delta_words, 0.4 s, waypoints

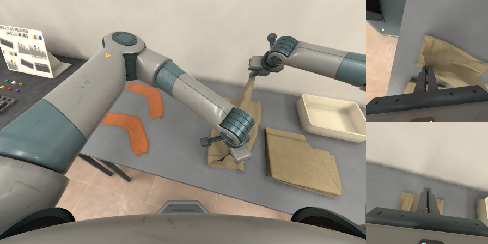R 362 470 633, 8 81 58, 99 0 -14, 3. L 199 539 233, 28 95 14, -29 -5 96, 4. Base. Head 0 54. Camera 1478, 0 82 58, 100 0 0

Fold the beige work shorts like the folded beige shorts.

R left 52 up 49 away 12 open 2 L left 33 up 23 away 8 tipnear 3 ccw 9 tipright 1 open 2 B500500500 E500499
